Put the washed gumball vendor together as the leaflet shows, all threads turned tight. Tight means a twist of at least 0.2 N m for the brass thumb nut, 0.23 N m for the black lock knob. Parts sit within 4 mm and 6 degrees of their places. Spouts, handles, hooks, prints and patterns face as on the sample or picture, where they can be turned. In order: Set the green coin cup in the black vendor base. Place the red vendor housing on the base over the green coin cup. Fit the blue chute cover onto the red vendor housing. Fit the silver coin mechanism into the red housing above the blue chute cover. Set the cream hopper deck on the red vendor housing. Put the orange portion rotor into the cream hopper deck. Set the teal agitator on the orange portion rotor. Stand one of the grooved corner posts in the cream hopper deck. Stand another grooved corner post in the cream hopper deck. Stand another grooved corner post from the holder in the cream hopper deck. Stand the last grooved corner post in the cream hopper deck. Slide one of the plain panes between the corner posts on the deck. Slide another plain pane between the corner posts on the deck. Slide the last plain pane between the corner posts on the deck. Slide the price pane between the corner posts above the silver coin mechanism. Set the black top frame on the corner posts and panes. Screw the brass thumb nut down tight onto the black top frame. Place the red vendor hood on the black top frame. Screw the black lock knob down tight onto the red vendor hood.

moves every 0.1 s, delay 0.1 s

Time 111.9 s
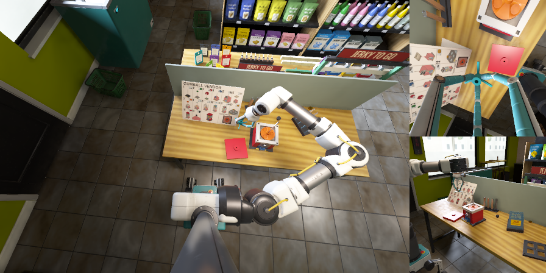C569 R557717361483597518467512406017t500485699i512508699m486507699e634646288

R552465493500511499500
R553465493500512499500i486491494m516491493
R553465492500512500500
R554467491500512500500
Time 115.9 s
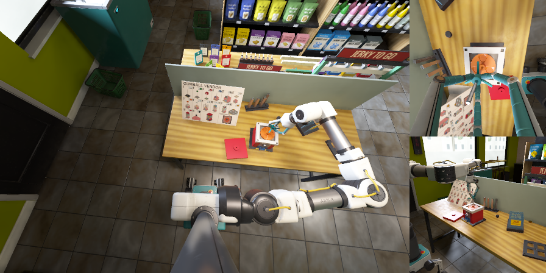C569 R608723354494597521435512425017t500485699i513507699m487507699e644652255

R499534498
R499526498
R499519499
R498513499
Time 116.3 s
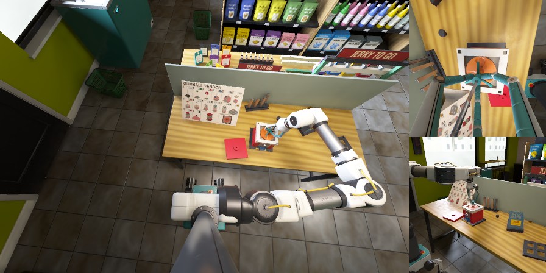C569 R608735354494597522435513425017t500485699i513507699m487507699e644654255

R498510499
R499506499
R499503499i486491494m515490494
hold
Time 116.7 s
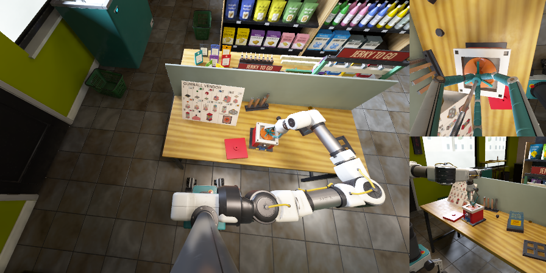C569 R608738354493597522435513425017t500485699i513507699m487507699e644654256

hold
Rt500509497i490493496m511493496
R499500499t500503499i496498499m504498499
Rt500499500i500501500m499500500
Rt500499500i501501500m499501500
Rt500498500i502501500m499501500
Rt500498500i502501500m498501500
Rt500497500i503502500m497502500
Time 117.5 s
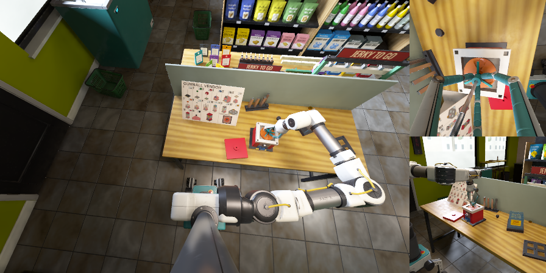C569 R608739354493597522435513425022t500482699i514508699m485508699e644655256

Ri504502500
Rt500498500
Ri502501500m499501500
hold
